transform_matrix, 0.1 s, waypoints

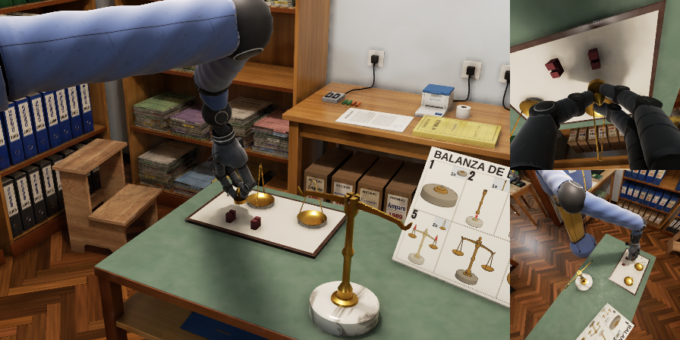R 948 -118 937, 30 -4 -95, 13 99 0, 2, tips 0 -12 175, 15 16 178, -15 8 176. Base. Camera -166 -1076 1670, 71 57 -41, 63 -78 0
matrix: -0.946 0.125 0.299 0.948 0.120 0.992 -0.038 -0.118 -0.301 0.000 -0.953 0.937; gripper: 0.002; thumb: 0.000 -0.012 0.175; index: 0.015 0.016 0.178; middle: -0.015 0.008 0.176
base: 0.000 0.000 0.000

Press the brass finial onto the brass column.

matrix: -0.945 0.130 0.299 0.938 0.124 0.992 -0.039 -0.146 -0.302 0.000 -0.953 0.955; gripper: 0.000; thumb: 0.000 0.015 0.160; index: 0.015 -0.010 0.166; middle: -0.015 -0.008 0.168
